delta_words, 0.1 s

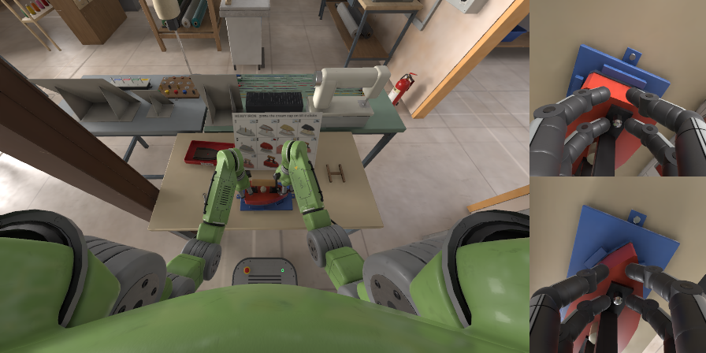R 78 738 363, -10 99 -5, 38 -1 -92, 15, tips 18 -16 147, 18 16 147, -18 15 146, -18 -16 146. L -89 736 350, 11 99 5, -38 0 92, 15, tips 18 15 146, 18 -16 147, -18 -16 147, -18 16 146. Base. Head 0 60. Camera 827, 0 87 50, 100 0 0

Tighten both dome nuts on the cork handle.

R left 5 away 7 ccw 26 open 1t500500500i500500500m500500500r500501500 L right 5 down 1 near 6 ccw 26 open 1t500501500i500500500m500500500r500500500 B500500500 E500499
